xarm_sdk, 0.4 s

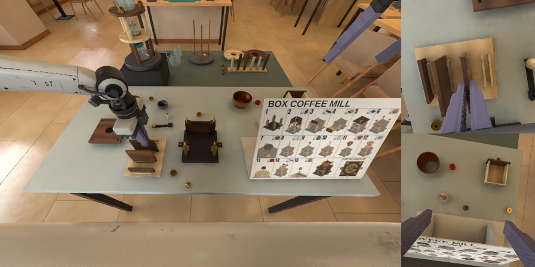R 520 -408 356, 27 0 -96, 0 -100 0, 128. L 431 209 78, -1 0 -100, 100 -1 -1, 7. Base. Head 0 54. Camera 143 0 539, 58 0 -81, 0 -100 0
right.set_servo_cartesian([520.3, -407.9, 356.2, 180.0, -15.6, 0.0])
right.set_gripper_position(850)
left.set_servo_cartesian([431.3, 209.5, 78.3, -179.6, -0.1, 89.5])
left.set_gripper_position(46)
base.move(0.0, 0.0, 0.0)
head.move(-0.1, 54.3)

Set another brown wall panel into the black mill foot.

right.set_servo_cartesian([520.4, -408.2, 355.9, 180.0, -15.6, 0.0])
left.set_servo_cartesian([431.3, 209.5, 103.3, -179.7, -0.1, 89.4])
left.set_gripper_position(0)
